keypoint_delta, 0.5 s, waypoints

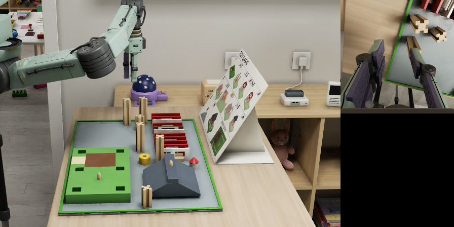R -127 635 1957, -1 100 1, 36 1 -93, 38. Base. Camera 815, 1 37 93, 100 -2 0

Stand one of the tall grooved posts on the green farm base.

R541545468497501497505500500 B500500500
